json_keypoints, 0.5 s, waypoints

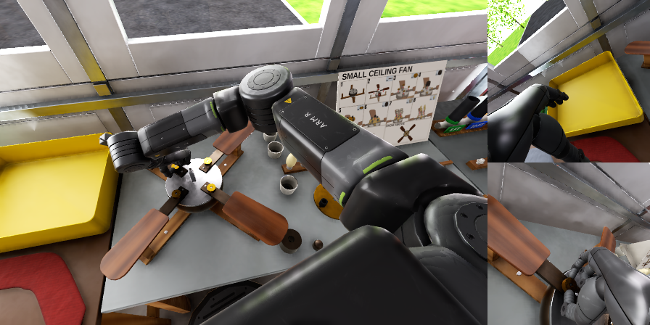R 502 -35 110, 1 0 -100, 60 -80 0, 9, tips 12 30 107, 18 64 108, 6 45 63, -10 43 56, -22 42 51. L 447 352 324, 0 0 -100, -100 0 0, 96, tips 15 12 123, 21 -106 124, 4 -106 125, -13 -107 122, -28 -104 102. Base. Head -28 52. Camera 61 -32 645, 54 -29 -79, -47 -88 1
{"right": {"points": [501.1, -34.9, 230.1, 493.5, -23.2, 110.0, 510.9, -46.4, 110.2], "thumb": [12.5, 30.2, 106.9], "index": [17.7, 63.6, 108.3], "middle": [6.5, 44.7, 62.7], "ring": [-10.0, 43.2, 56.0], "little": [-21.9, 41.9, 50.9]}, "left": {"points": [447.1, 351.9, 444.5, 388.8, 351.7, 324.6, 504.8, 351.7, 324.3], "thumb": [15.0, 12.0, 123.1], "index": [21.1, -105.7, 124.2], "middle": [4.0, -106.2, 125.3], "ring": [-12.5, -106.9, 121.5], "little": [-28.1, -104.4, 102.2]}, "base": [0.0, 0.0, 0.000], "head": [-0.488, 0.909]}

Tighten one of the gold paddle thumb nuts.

{"right": {"points": [501.2, -35.4, 230.0, 492.3, -21.9, 109.9, 511.7, -48.6, 110.0], "thumb": [12.2, 28.0, 107.0], "index": [17.5, 67.0, 108.4], "middle": [6.5, 44.0, 63.2], "ring": [-10.1, 42.8, 55.6], "little": [-21.4, 41.5, 51.5]}, "left": {"points": [446.4, 351.6, 444.8, 388.2, 351.4, 325.0, 504.2, 351.5, 324.7]}, "base": [-0.2, -0.1, 0.000], "head": [-0.486, 0.907]}
